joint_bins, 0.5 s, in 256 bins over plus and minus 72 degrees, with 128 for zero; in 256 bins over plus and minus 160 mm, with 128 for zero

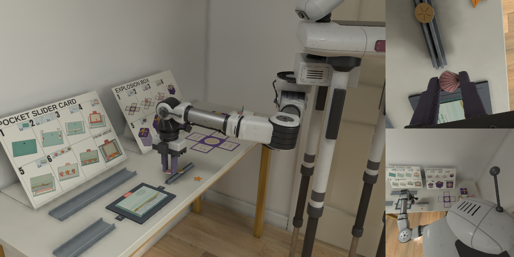R joints -88 92 85 101 87 94 98, 645 311 866, 0 -1 -100, -94 35 0, 25. Torso joints 567. Base. Camera 356 1326 1451, 19 -91 -38, -98 -21 1

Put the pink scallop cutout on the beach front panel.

138 130 129 84 129 129 162 50 120 128 128 128
